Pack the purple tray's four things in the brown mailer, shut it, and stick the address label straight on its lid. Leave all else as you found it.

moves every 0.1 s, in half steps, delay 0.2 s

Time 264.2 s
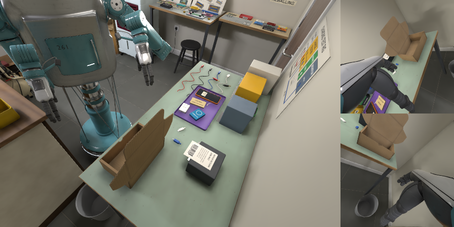C548 R390632366500600500545500411096t515488623i521606624m504606625e345640415 L478613407500600500455500589096t515512623i521394624m504394625e496613473

hold
B504502502
B516507508
B530513516
B541518522
B546521525
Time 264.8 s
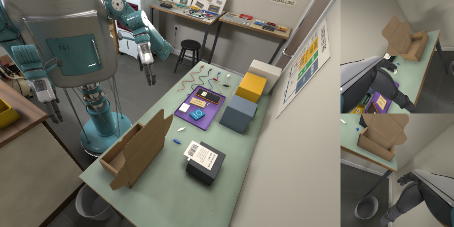C548 R395632364500600500547500412096t515488623i521606624m504606625e348640413 L482612406500600500453500588096t515512623i521394624m504394625e499613473

B546521525
B540518521
B529513515
B514506508
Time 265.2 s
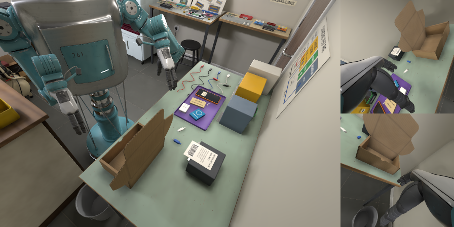C548 R421632351500600500553500415096t515488623i521606624m504606625e369640398 L505613400500600500447500585096t515512623i521394624m504394625e515613469

hold
hold
hold
hold
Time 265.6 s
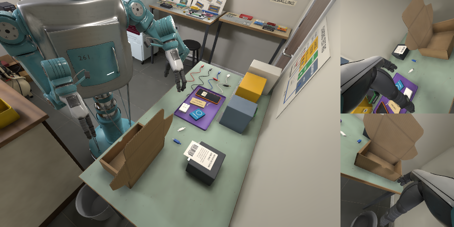C548 R428632348500600500555500417096t515488623i521606624m504606625e378640392 L511612399500600500445500584096t515512623i521394624m504394625e522613467

hold
hold
R498498481500498500500e493498475 L519500485500506500500t500497501i500503501m500503500e516480513
R496496460500494500500e482494445 L543504471500514500500t500492501i500508501m500509500e529458530
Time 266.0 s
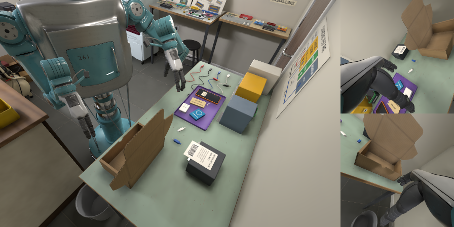C548 R428632349500600500555500417096t515488623i521606624m504606625e377640392 L511613399500600500445500584096t515512623i521394624m504394625e521613467

R492492435500490500500e468486418 L561512474500522500500t500489501i500511501m500512500e529454549
R486488419500488500500e454476401 L571518487500530500500t500494500i500506500m500511500
R482484410500486500500e445468398 L582530514498538501500t500496500i500504500m500505500
R479484407499486498500e457466417 L588544537498540501500t500497500m500501500
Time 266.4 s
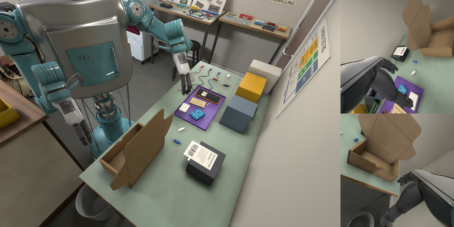C548 R426630336499600500561500420096t515488623i521606624m504606625e371637376 L523615394500600501459499591082t515502624i521405625m504405625e526605476

R477482406499486498500e474470439 L591550553499542498500t500488501i500508501m500503500
R473480409502486499500 L590550561499544498500t500498500i500501500m500501500
R471480413500488500500 L589550564499548498500t500492500i500504500m500504500e488490543
R472482420499490498500 L587552564499550498500t500504499i500498499m500499500
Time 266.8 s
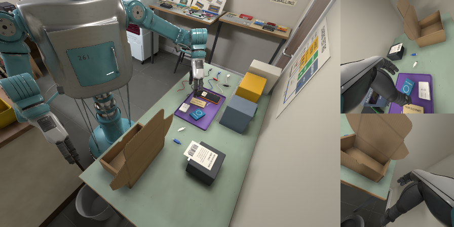C548 R422627318500600500568500426096t515488623i521606624m504606625e365632363 L539624403500600501485499599073t515496625i521409626m504408625e525602490

R477486439499492498500 L587554564500550500500t500503500m500499500
R485492458500494500500 L587554564502550499500
R494496479498496501500 L584556561500550497500
R498498494 L575558555500548497500
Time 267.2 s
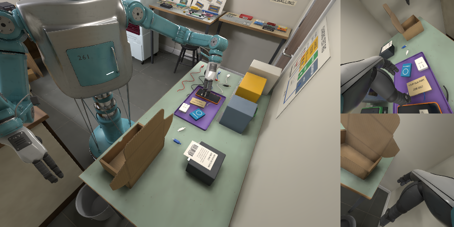C548 R417624303500600501573500432096t515488623i521606624m504606625e363626355 L558635417499600499521501598075t515498624i521408625m504408625e524601495

L552554540502538499500
L531544524503526498500
L514526512503514498500
L505508503
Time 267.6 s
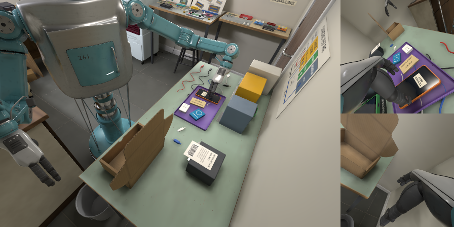C548 R416623301500600500574500433096t515488623i521606624m504606625e362624353 L572646427499600499550502587076t515499625i521408625m504408625e528600484

hold
hold
hold
hold
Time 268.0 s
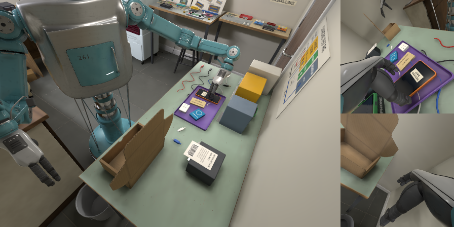C548 R416623301500600500574500433096t515488623i521606624m504606625e362624353 L573648428500600500553500584076t515499625i521408625m504408625e529600481

L483506508
L468512515
L474522513
R500500500 L488530504500498500500
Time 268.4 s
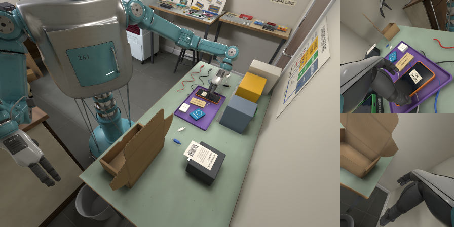C548 R416623301500600500574500433096t515488623i521606624m504606625e362624353 L571649429500600500553500585076t515499625i521408625m504408625e528600483

L497534500
L500530500
L498518501
hold
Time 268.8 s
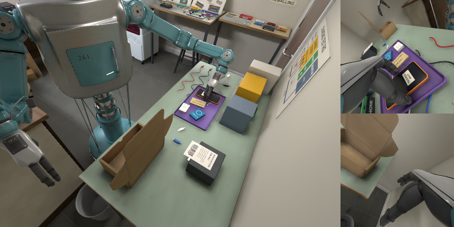C548 R416623301500600500574500433096t515488623i521606624m504606625e362624353 L568655430500600500553500585076t515499625i521408625m504408625e526603487

L500502500
hold
Lt500498500i500504500m500503500
Lt500496500i500506500m500505500
Li500506500
Lt500496499i500506500m500505500
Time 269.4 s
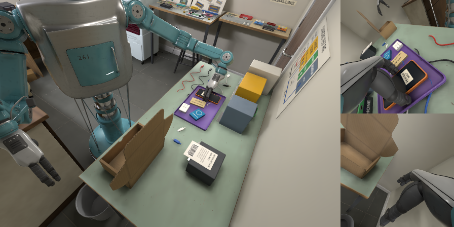C548 R416623301500600500574500433096t515488623i521606624m504606625e362624353 L568657430500600500553500585075t515498625i521409625m504408625e525604486

Lt500496499i500501500m500505500
Lt500501500m500505500
Lm500505500
Lt500493500i500505500m500501500
Lt501481499i500510500m500503500
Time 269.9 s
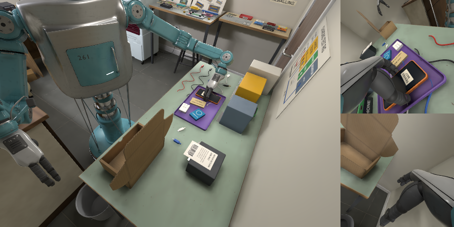C548 R416623301500600500574500433096t515488623i521606624m504606625e362624353 L568657430500600500553500585068t515496624i521413625m504413625e525604486

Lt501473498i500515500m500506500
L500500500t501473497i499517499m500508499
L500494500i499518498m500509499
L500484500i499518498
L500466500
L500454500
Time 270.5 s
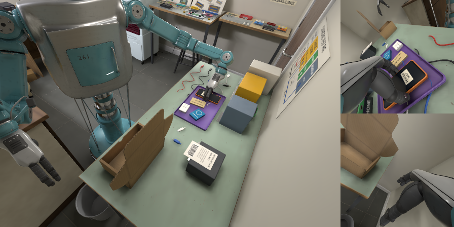C548 R416623301500600500574500433096t515488623i521606624m504606625e362625353 L568657430500600500553500585064t515493624i521414625m504413625e525604486

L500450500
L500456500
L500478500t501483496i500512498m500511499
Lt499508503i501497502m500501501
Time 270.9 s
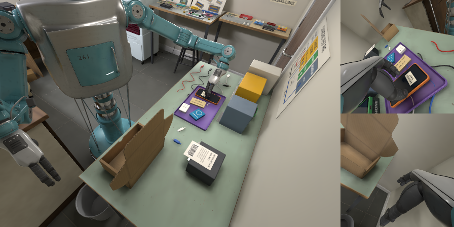C548 R416623301500600500574500433096t515488623i521606624m504606625e362624353 L568648430500600500553500585037t516476623i520427624m504420624e526601488

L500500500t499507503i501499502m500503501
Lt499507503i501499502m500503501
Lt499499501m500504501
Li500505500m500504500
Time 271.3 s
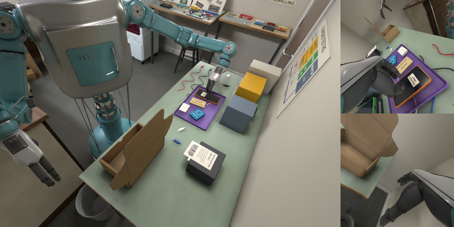C548 R416623301500600500574500433096t515488623i521606624m504606625e362624353 L568645430500600500553500585029t516472623i521431625m504425625e527600489

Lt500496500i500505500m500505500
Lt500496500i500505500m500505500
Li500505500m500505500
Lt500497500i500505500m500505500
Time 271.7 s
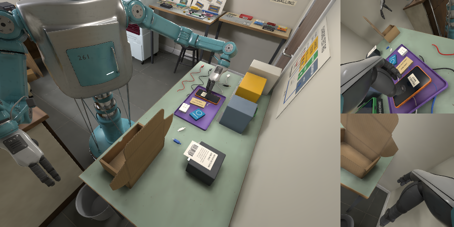C548 R416623301500600500574500433096t515488623i521606624m504606625e362624353 L568645430500600500553500585023t515471624i521436625m504430625e527600489

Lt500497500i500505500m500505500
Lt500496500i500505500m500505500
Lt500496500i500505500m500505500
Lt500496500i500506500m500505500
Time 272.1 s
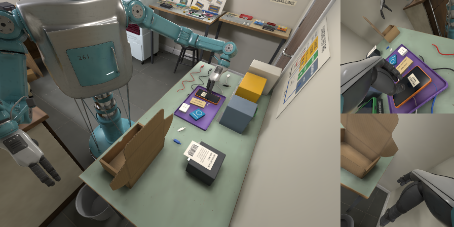C548 R416623301500600500574500433096t515488623i521606624m504606625e362624353 L568645430500600500553500585013t515467624i521442626m504436625e527600489

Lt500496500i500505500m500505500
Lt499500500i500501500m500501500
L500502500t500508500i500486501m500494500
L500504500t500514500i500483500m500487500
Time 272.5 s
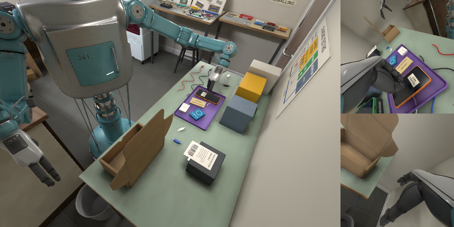C548 R416623301500600500574500433096t515488623i521606624m504606625e362624353 L568645430500600500553500585002t515462624i522447626m504442625e527600489

L500508500t500518500i500480500m500483500
L498510501t500519500i500481499m500482500
L497510500t500519500i500481499m500483500
L499510498t500519500i500481500m500482500
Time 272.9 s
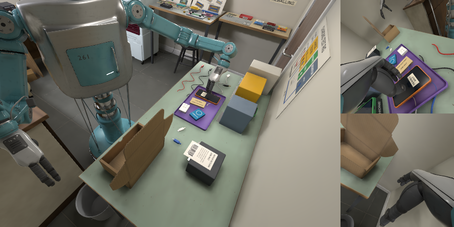C548 R416623301500600500574500433096t515488623i521606624m504606625e362624353 L568646430500600500553500585026t515473624i521433626m504432625e527600488

L499512498t500515500i500486500m500486500
L497514500
L497514500
L499510498
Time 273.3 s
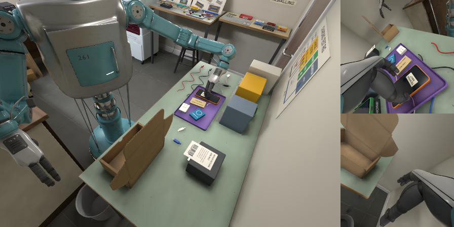C548 R416623301500600500574500433096t515488623i521606624m504606625e362624353 L568648430500600500553500585070t515495625i522410626m504411626e526601488

L499510498
L498508501
L498508501
L500506500
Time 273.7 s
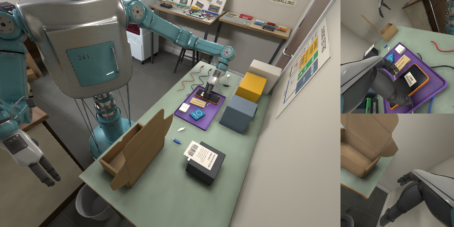C548 R416623301500600500574500433096t515488623i521606624m504606625e362624353 L567651430500600500553500585077t515500625i522407626m504407625e526602488

L500512500
L500520500
L500524500
L500524500
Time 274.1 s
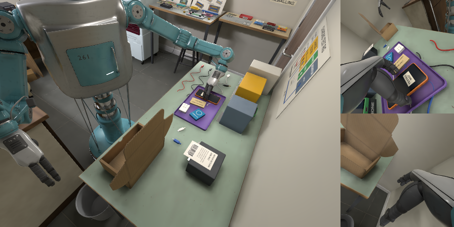C548 R416623301500600500574500433096t515488623i521606624m504606625e362624353 L567653430500600500553500585077t515500625i522407626m504407625e525603488

L499518498
hold
hold
Lm500501501
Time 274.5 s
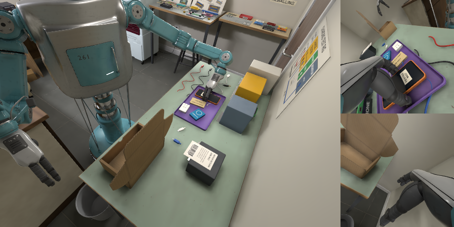C548 R416623301500600500574500433096t515488623i521606624m504606625e362624353 L567657430500600499553500585077t515500625i522407626m504408625e525604487

Lt500496500i500504500m500505501
hold
Lt500496500m500505500
Lt500496500i500504500m500505500
Lt500496500
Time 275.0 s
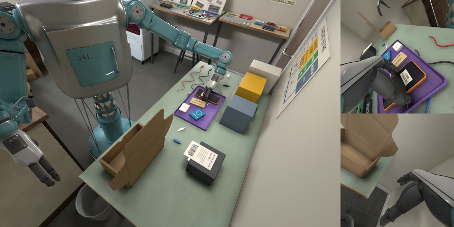C548 R416623301500600500574500433096t515488623i521606624m504606625e362624353 L567657429500600499553501585072t515497624i522411626m504409625e525604487

Lt500495500i500504500m500505500
Lt500495500i500499500m500505500
Lt500501500
Lt500494500i499503500m500502500
Lt501486500i499510500m500504500
Lt501477498i499515499m500507499
hold
Lt501478498i500515499m500509499
Lt501478498
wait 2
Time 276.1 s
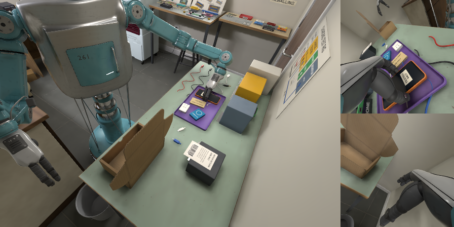C548 R416623301500600500574500433096t515488623i521606624m504606625e362624353 L567657429500600500553500585065t515493624i521413625m504413625e525604487

L500498503
L501492502
L501480502
L500468500
L500462500
L500460500
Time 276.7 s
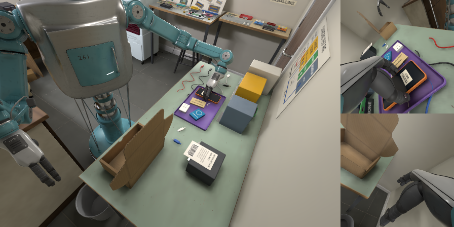C548 R416623301500600500574500433096t515488623i521606624m504606625e362625353 L567654430500600500553500585065t515493624i521414625m504413625e525604487

L500464500
L499472498
L500484500
hold
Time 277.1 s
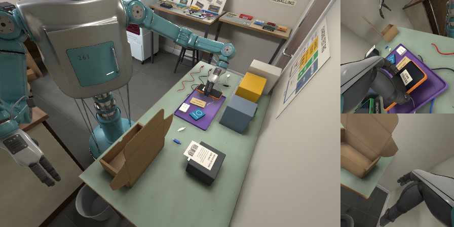C548 R416623301500600500574500433096t515488623i521606624m504606625e362624353 L567647430500600500553500585065t515493624i521414625m504413625e526601489

hold
hold
L483484482500484500500
L463470463500468500500
L435466441500460500500
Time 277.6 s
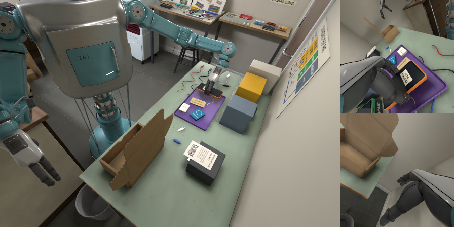C548 R416623301500600500574500433096t515488623i521606624m504606625e362624353 L567646430500600500553500585065t515493624i521414625m504413625e526600489

L416472424498456501500
L407478415498456501500
L404482415498460501500
L400484416498460501500
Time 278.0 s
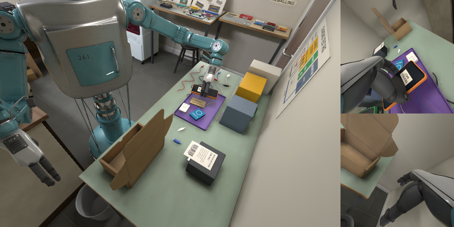C548 R416623301500600500574500433096t515488623i521606624m504606625e362624353 L555639418500600501527499596064t515493624i521414625m504413625e523601496

L400484416498460501500
L400484419498462501500e490548433
L398484423498462501500e484558413
L395482425498460501500
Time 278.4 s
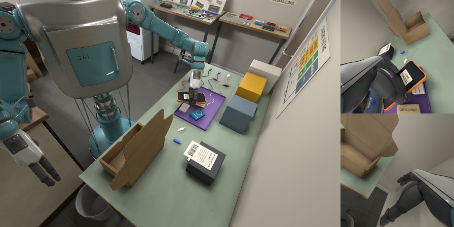C548 R416623301500600500574500433096t515488623i521606624m504606625e362624353 L534636400500600501497499600064t515493624i521414625m504413625e522606491

L395480425498460501500
L396480427497462500500
L394482428499464498500
L393484427500466500500
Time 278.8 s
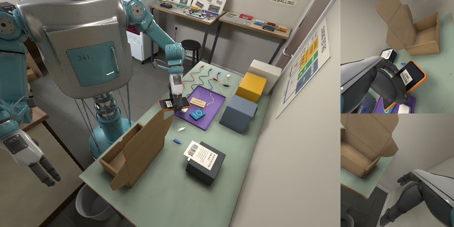C548 R416623301500600500574500433096t515488623i521606624m504606625e362625353 L511633384500600501469499595064t515493624i521414625m504413625e517618469

L396486424500466500500
L403490416500466500500e424492376
L409494409498466501500e452456382
L432500398498466501500e477426391
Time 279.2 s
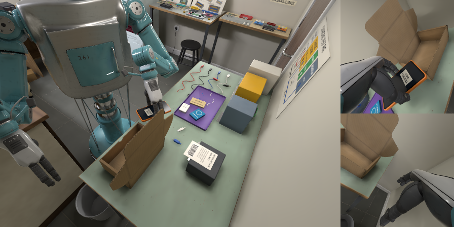C548 R416623301500600500574500433096t515488623i521606624m504606625e362625353 L489629368500600500445500583064t515493624i521414625m504413625e504623440

L458506390500466500500e477414401
L485514392498466501500e466428419
L502524403498470501500e463444440
L512542434498480501500e477464465
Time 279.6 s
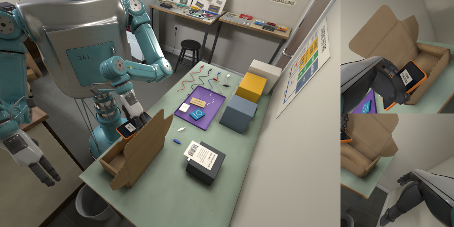C548 R416623301500600500574500433096t515488623i521606624m504606625e362624353 L474629346501600501425500566064t515493624i521414625m504413625e496610416

L511556466498488501500e496480485
L507574487e507494499
L503584498e505510509
L503574500e502514509
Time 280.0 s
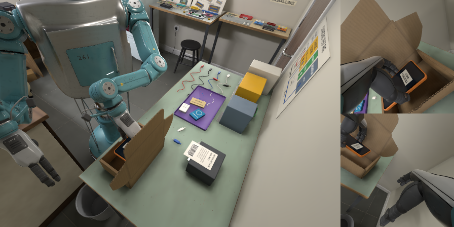C548 R416623301500600500574500433096t515488623i521606624m504606625e362625353 L475638331501600501415501553064t515493624i521414625m504413625e490601407

L501558502e501508504
L501540502e501500502
L500528500e500498500
L500514500
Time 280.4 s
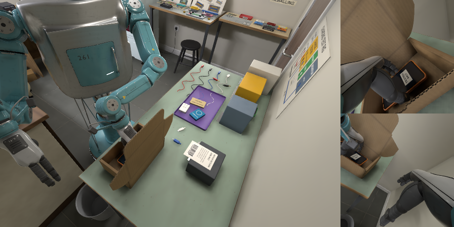C548 R416623301500600500574500433096t515488623i521606624m504606625e362625353 L475653331500600500415500552064t515493624i521414625m504413625e490602408

hold
hold
Lt500483499i500511500m500506500
Lt500494500i500504500m500502500
Lt500501500i500499500m500499500
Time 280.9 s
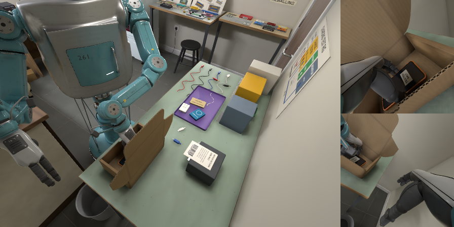C548 R416623301500600500574500433096t515488623i521606624m504606625e362624353 L475657331500600500415500553066t515494624i521413625m504413625e490602408

Lt500501500i500499500m500499500
Lt500501500i500498500m500498500
Lt500502500i500497500m500497500
Lt500505500i500495500m500495500
hold
Lt500503500
hold
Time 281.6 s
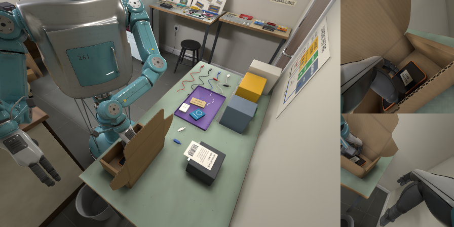C548 R416623301500600500574500433096t515488623i521606624m504606625e362624353 L475657331500600500415500553074t515498624i521409625m504408625e490602408

L500496500t500497500i500503500m500503500
L500472503t500495500i500505500m500505500
L501446504m500505500
L503420510t500495500i500504500m500504500
L503408520t500495500i500503500m500502500
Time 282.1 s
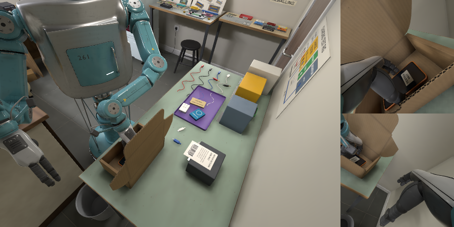C548 R416623301500600500574500433096t515488623i521606624m504606625e362624353 L475655331500600500415500553073t515498624i521410625m504409625e491601408

L500416526500502500500t500498500i500502500m500502500e531466501
L495436529501506502500t500496500i500503500m500502500
L489456550501516502500t500501500i499500500m500501500e541486519
L489474573502524499500t500501500e560486534
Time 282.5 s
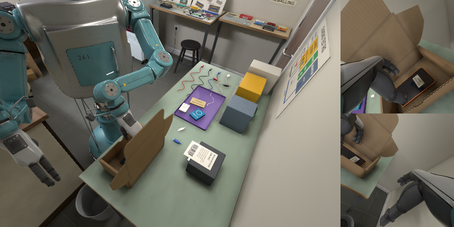C548 R416623301500600500574500433096t515488623i521606624m504606625e362624353 L475637335500600499415501553064t515492624i521414625m504413625e497595408

L508486591502530499500t500501500i500499500e576488554
L530490596503534500500e585494578
L556494596501538502500e592494603
L575500591501540502500e592488626
